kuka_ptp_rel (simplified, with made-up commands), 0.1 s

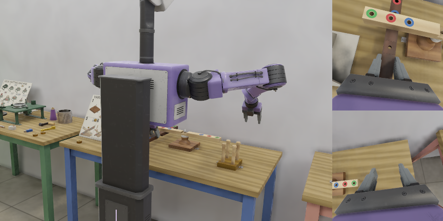R joints 115 64 48 102 57 49 36, 613 -350 227, 57 1 -82, 1 -100 0, 61. L joints 90 51 49 118 7 61 83, 490 205 79, 58 -2 -81, -3 -100 0, 35. Torso joints 833. Base. Camera -1079 -696 636, 86 46 -22, 47 -88 3

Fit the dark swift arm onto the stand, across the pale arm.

R: PTP_REL {A1 -0.05, A2 0.02, A3 0.00, A4 -0.09, A5 0.11, A6 -0.09, A7 -0.10}
L: PTP_REL {A1 2.25, A2 -1.25, A3 1.16, A4 0.56, A5 3.28, A6 1.61, A7 -1.62}
L: GRIP(24.8)
